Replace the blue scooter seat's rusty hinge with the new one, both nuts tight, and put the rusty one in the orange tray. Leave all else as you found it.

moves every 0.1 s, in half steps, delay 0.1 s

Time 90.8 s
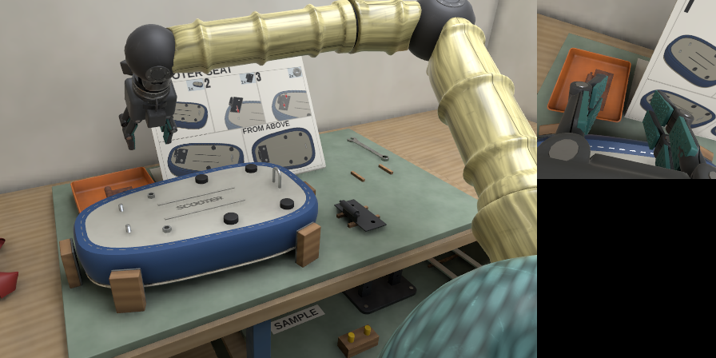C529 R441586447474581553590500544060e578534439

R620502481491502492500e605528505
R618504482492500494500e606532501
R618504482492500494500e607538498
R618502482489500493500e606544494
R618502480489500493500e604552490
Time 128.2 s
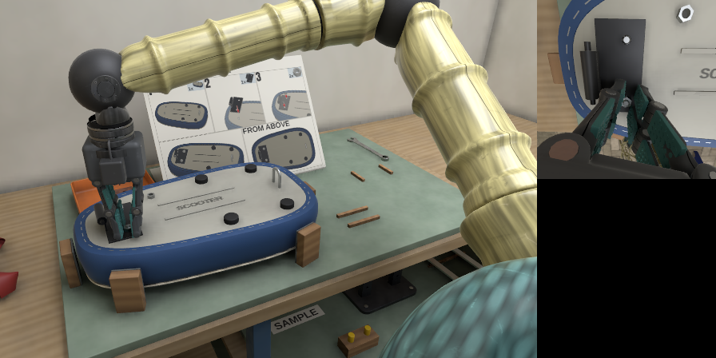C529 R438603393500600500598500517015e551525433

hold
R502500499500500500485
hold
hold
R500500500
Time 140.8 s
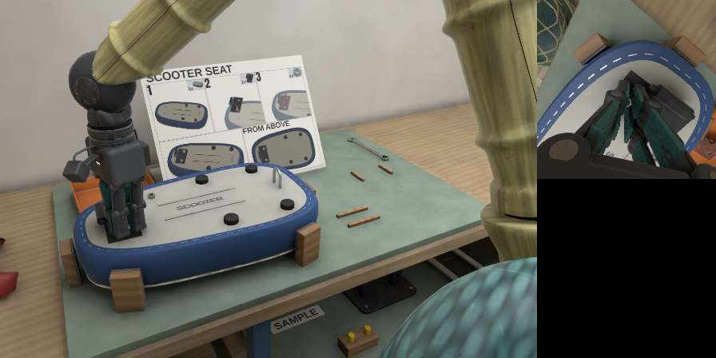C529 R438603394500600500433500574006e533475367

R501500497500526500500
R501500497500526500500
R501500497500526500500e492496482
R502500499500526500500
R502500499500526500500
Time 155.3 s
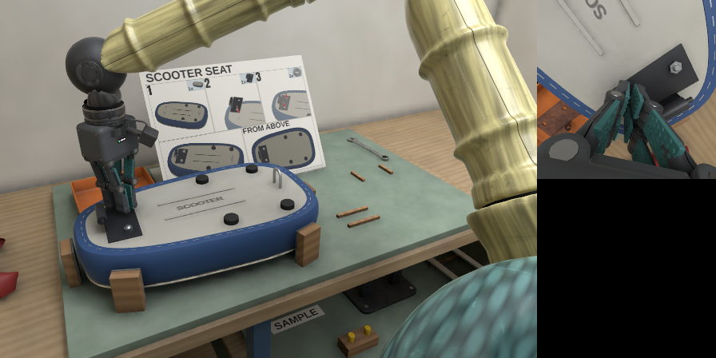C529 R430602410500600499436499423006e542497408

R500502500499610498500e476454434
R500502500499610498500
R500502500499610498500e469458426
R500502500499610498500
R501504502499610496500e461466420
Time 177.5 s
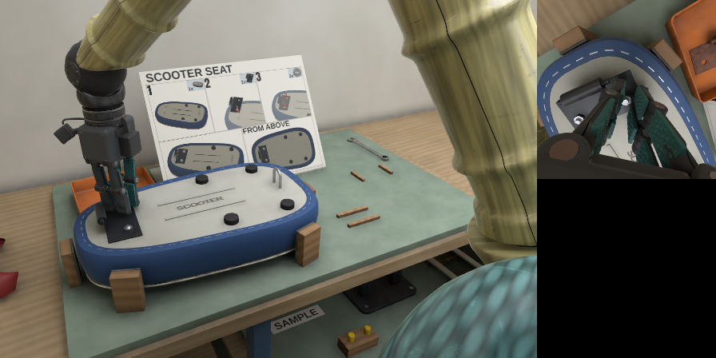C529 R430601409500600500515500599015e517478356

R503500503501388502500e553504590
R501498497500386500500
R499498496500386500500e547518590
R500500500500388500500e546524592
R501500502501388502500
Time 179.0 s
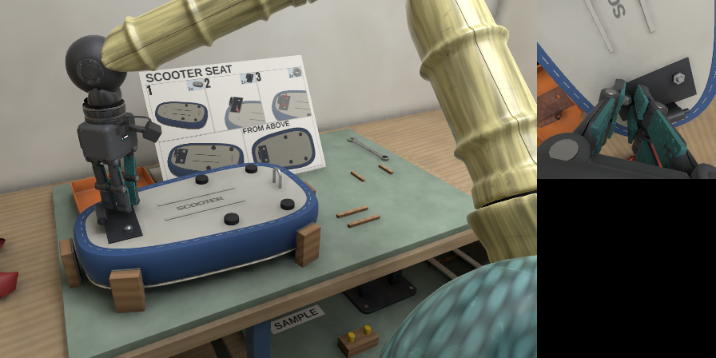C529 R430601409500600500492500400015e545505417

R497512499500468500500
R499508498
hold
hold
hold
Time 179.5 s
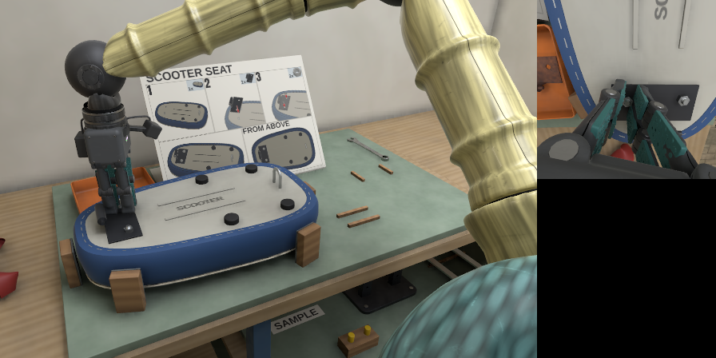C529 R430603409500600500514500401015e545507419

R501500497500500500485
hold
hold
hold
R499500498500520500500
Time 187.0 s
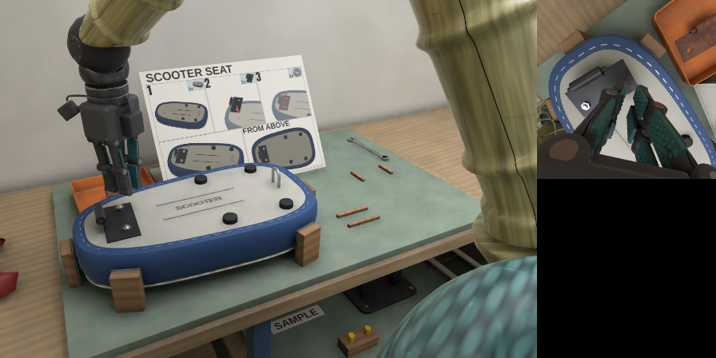C529 R437590413499600504541497591014e520474344

R601492555513514500500e522482453
R604500558515512499500e525484462
R608500557515512499500e532486477
R608502557515512501500e529488480
R606504557515512501500e510494467
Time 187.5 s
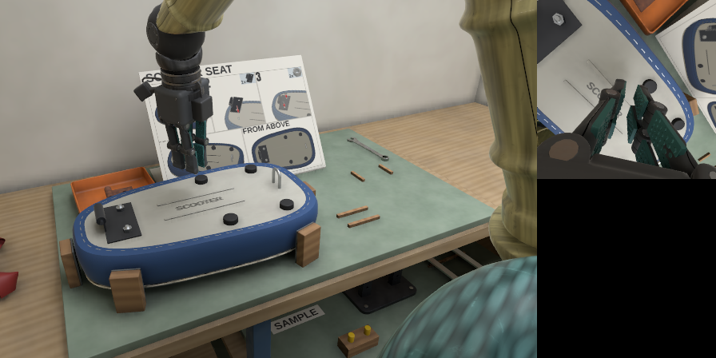C529 R466589428499599516551487585014e529469336

R606502557515512501500
R606500557517512501500
R608502559515512501500e503498482
R606502559515512501500e501498489
R603500556515512501500e511496501
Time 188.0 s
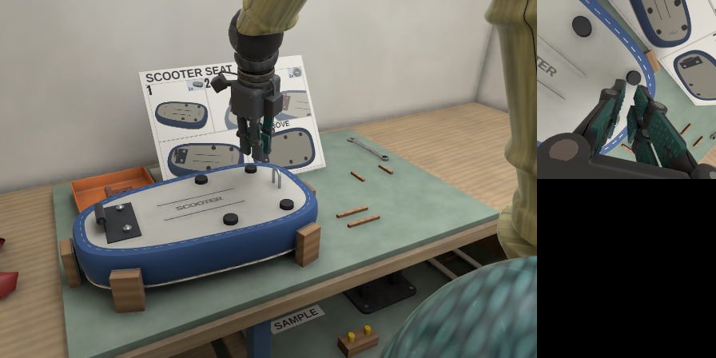C529 R498588445499595531562476575014e532467332

R608502557516512503500e506498504
R608502559516510503500
R604500560516510503500
R606502559516512503500e519498525
R608502559516512503500e520498529
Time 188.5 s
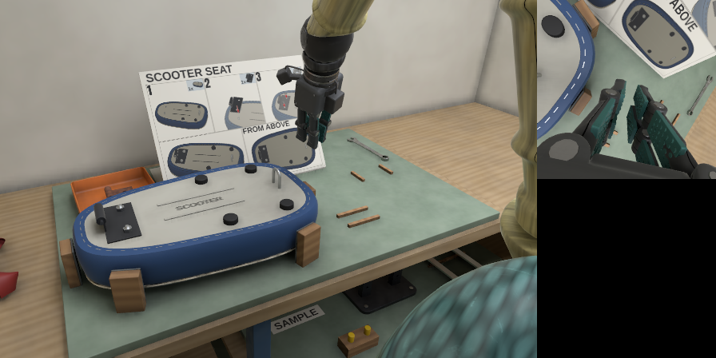C529 R526588458499591542570471565014e540465337

R606502557516512503500
R606500557516512505500
R604502560515510506500
R599506568510510505500
R591510577504512505500
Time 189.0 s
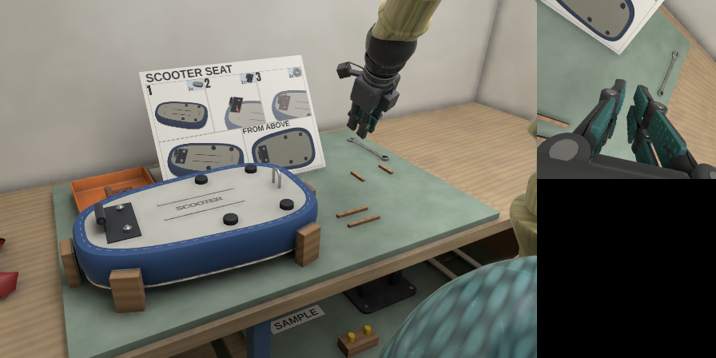C529 R555588474499585553577467554014e557464350

R572520590493514504500e540520594
R553528601482514504500e517534613
R524536604472512503500e483548626
R500540601463512504500e464562632
R485538594461512503500e459572630
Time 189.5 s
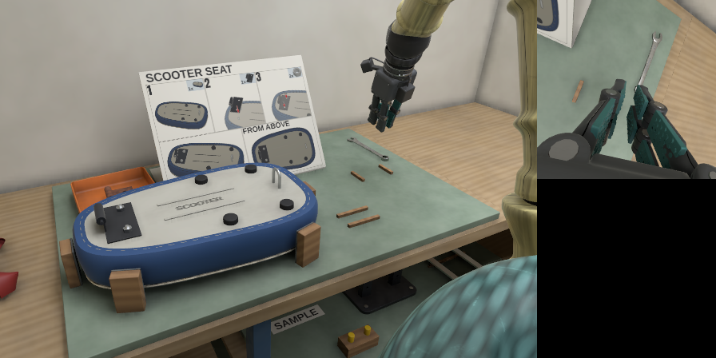C529 R567596500499594534585483549014e560475381

R479536583462508500500e463578622
R477530571466506501500e472576606
R482526559473506501500e484572590
R486520547478506499500e490562571
R489514535483504499500e494550552
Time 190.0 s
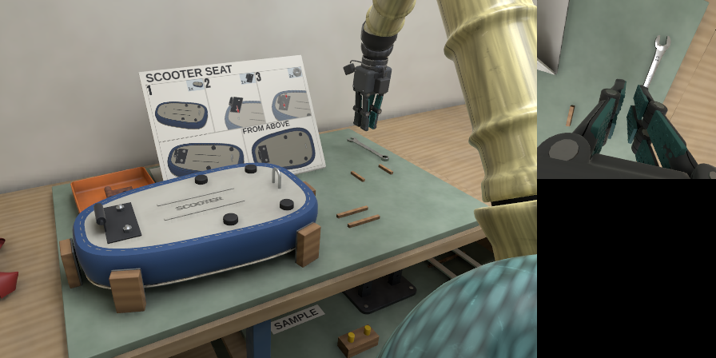C529 R562605519500600504589498546014e553495409

R494506519492502501500
hold
hold
hold
hold
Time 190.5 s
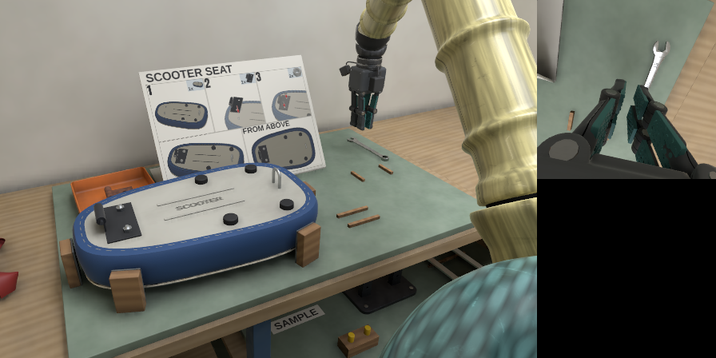C529 R561606522500600500589500545014e553498412

hold
R516512505500502500516
R535528511500504500500
R541542516500504500500
R537546515500504500500
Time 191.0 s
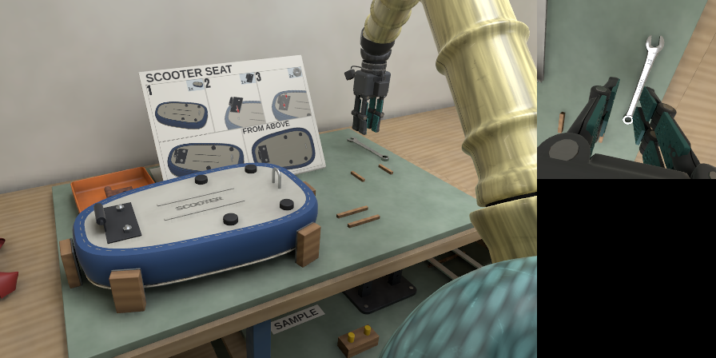C529 R568612524500600500590500543030e556502416

R522540508
R509536501
R502532499
R501532497
R499526498
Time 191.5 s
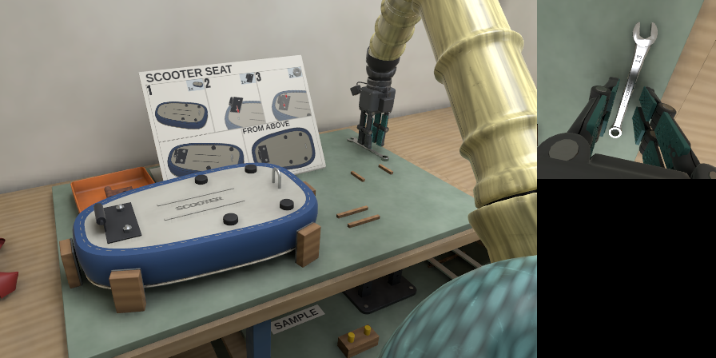C529 R571622525500600500591500542030e557506421

R499518498
R499510498
R499506498
hold
hold
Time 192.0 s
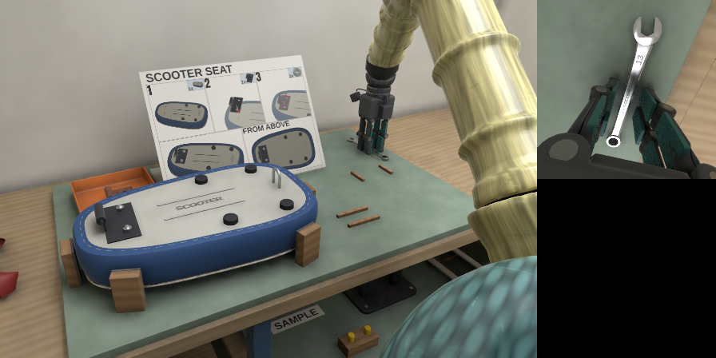C529 R571625525500600500591500542030e557508422

R499502498500500500469
hold
hold
hold
hold
hold
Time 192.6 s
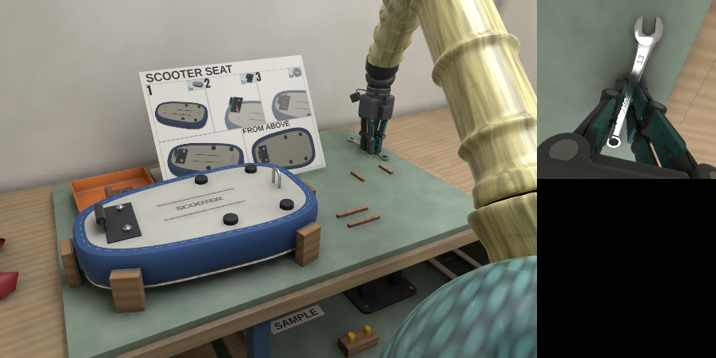C529 R571625525500600500591500542013e557508422

R500498500
R500490500
R500480500
R499470498e508486491
R500456494
R503438491500496500500
R507426470500486500500
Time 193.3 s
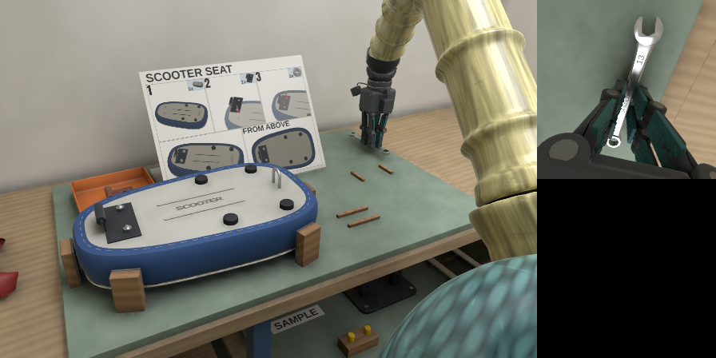C529 R571618525500600500590500543013e558503418

R517420437500472500500
R523422412500460500500
R529430398500454500500e558420409
R523438391500450500500
R514442390498444501500e523432399
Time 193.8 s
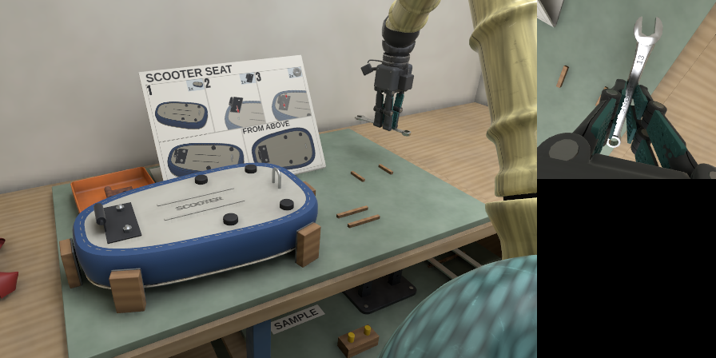C529 R576598504500600501572499570013e569482395

R485448391497440499500e462444405
R449458399499438498500e419458409
R420472413499438498500e391476420
R401488430497442499500e411488437
R386498443498446501500e454488450
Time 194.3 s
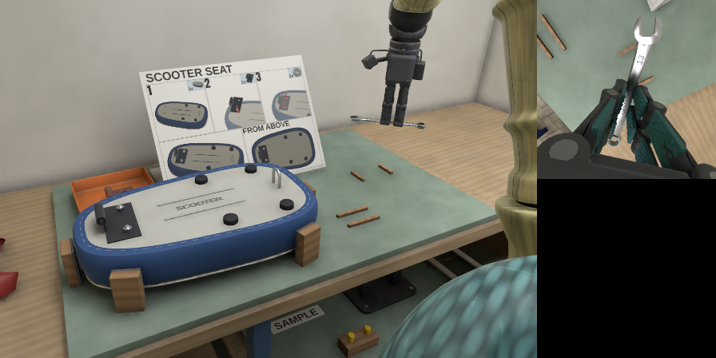C529 R564587478500600501523499597013e551472371

R384500448498448501500e479488456
R385500446498448501500
R381500447501448502500
R382498449501448502500
R384498448499448503500
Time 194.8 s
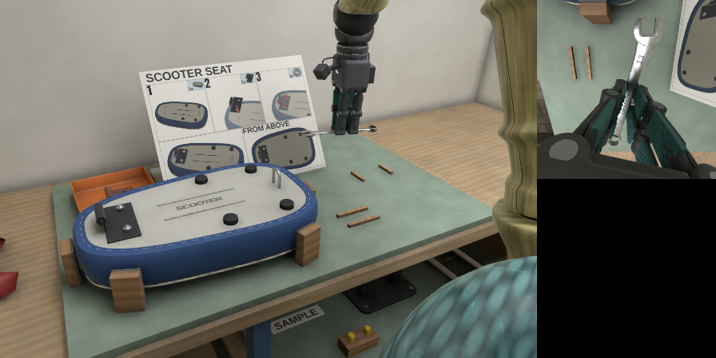C529 R533588465501600501474500597013e545469360

R384500448499448503500
R384500448499448503500e496496487
R383500446501448502500e495498491
R383500446501448502500e490502495
R384498448499450503500e485504501
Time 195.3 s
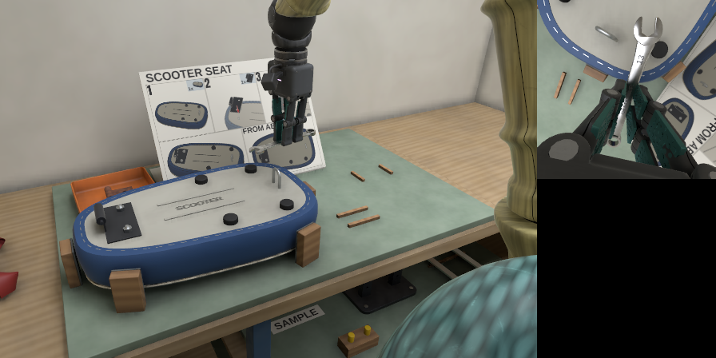C529 R501588451501600501431500573013e541468356

R382498449499450503500e483506506
R382500449499448503500e480508509
R383500446501448502500e476512510
R383500446501448502500
R384500448499448503500
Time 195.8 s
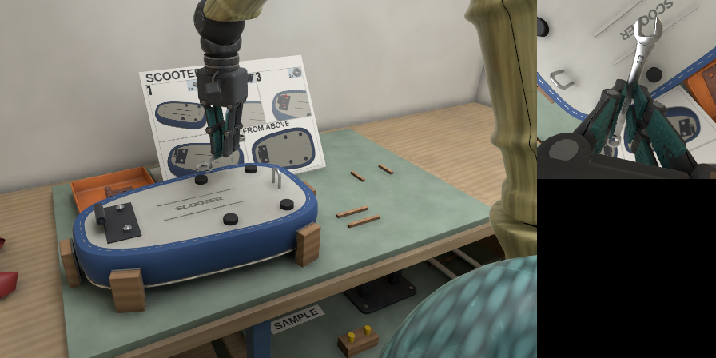C529 R469588438501600501405501532013e534471357

R384504448498448501500
R382508449500448500500e467522534
R384510448501450502500
R387512451499450503500
R396516455499454503500
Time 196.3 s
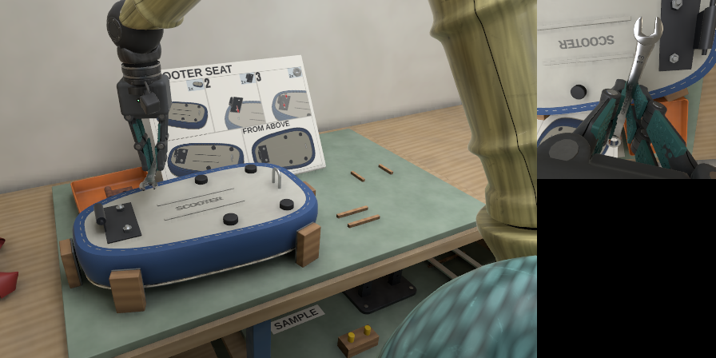C529 R437590425501600500401501484013e523477364

R408516459499460503500
R425512466499466503500
R443510475499472503500
R461508484501482502500
R483504493
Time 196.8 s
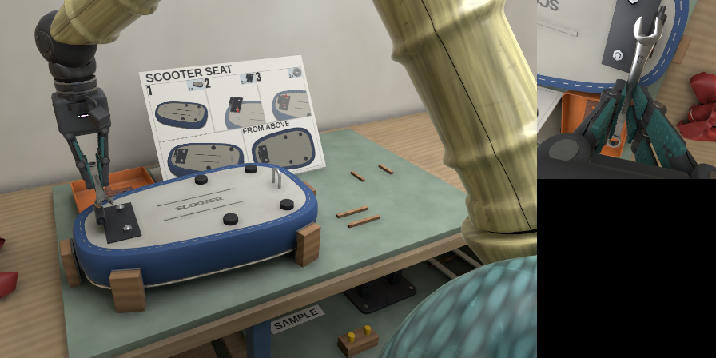C529 R416594417501600500412500453013e513484367

R497498497
hold
hold
R498500526501496502500
R499500553504492505500
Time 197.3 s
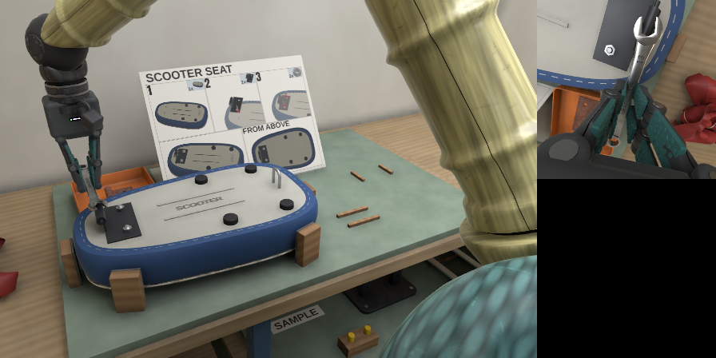C529 R415594417500600500413500452013e513484368

R498504564504492507500
R498506558504494507500
R497516537503496503500
R500524519503496501500
R500526506
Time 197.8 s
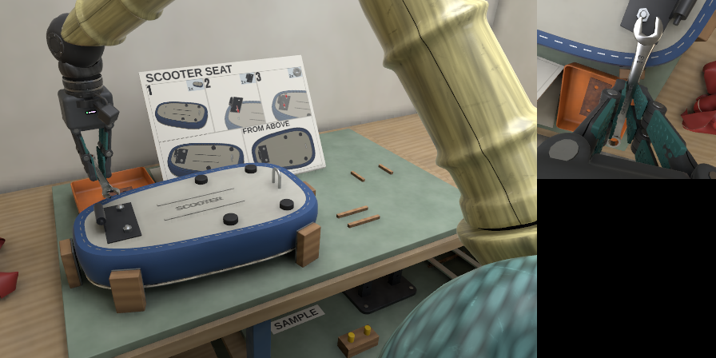C529 R415598431496600503416498446013e513488376

R500520500
R499512498
R499506498
hold
hold
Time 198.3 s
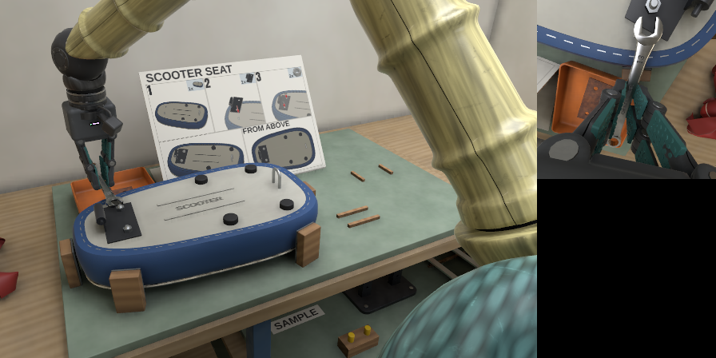C529 R415601431495600504416498446013e512489377

hold
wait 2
R503500495
R506500492e506496500
R506498492e508496497
R508498497500502500500e506496498
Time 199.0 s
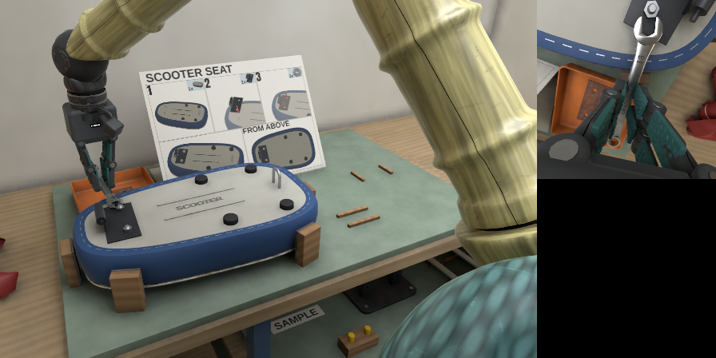C529 R415601430495600504416498446013e513488376

R509500501500506500500e504496499
R512500504499508498500e503496497
R512500504501510497500e500496494
R512500504501510497500e500496494
R513500506500512500500e499496492
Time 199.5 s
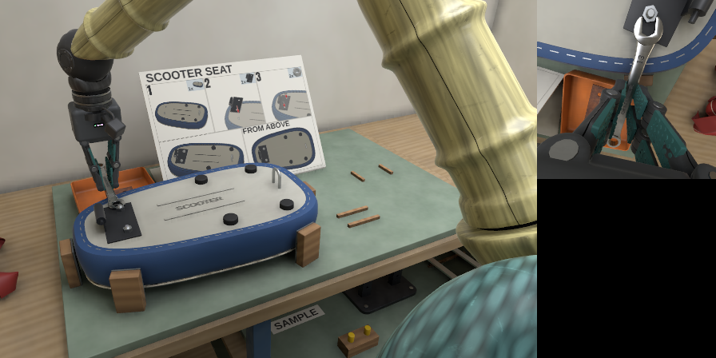C529 R418601430496600505411498454013e514487375

R513500506500512500500e501496491
R512500504501512497500
R513498502501510497500
R513498502500510500500
R514498504500512500500
